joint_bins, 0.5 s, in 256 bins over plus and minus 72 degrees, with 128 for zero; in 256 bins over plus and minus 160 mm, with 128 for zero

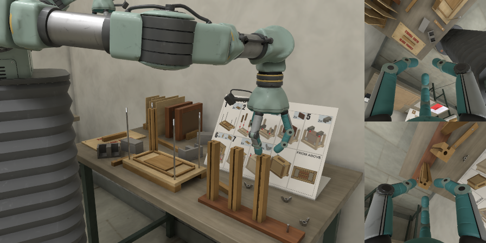R joints 81 44 -82 59 -130 106 142, 604 -403 1019, 0 0 -100, 94 34 0, 42, tips 0 -29 146, 25 14 147, -25 14 147. L joints 129 59 -96 113 -111 136 -83, 377 306 1302, 0 0 -100, 0 -100 0, 34, tips 0 25 147, 22 -13 147, -22 -12 147. Torso joints 487. Base. Camera 132 -901 1261, 42 87 -26, 90 -44 -1

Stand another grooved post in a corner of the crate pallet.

118 125 131 122 129 118 129 75 128 128 128 128 128 128 128 128 128 128 128 128 128 128 128 128 62 128 128 128 128 128 128 128 128 128 128 128 128 128
